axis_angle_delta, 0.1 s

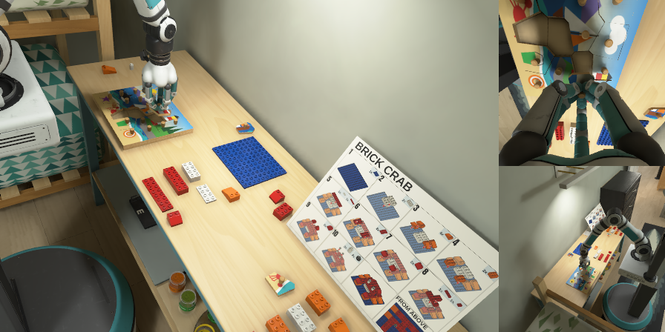R 503 165 89, 0 0 -100, 65 -76 0, 8, tips 0 -12 147, 11 -3 148, 7 10 147, -8 10 148, -12 -4 147. Base. Camera 68 -768 792, 51 55 -67, 81 -56 16

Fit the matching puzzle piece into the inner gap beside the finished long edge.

position: -0.1 2.1 -1.9; rotation: 0.10 -0.12 0.99 0.3; gripper: 0.0; thumb: 0.0 0.9 -0.5; index: -1.3 0.4 -0.8; middle: -0.8 -1.1 -0.7; ring: 1.0 -1.2 -0.9; little: 0.9 0.3 -0.5
base: 0.0 0.0 0.0
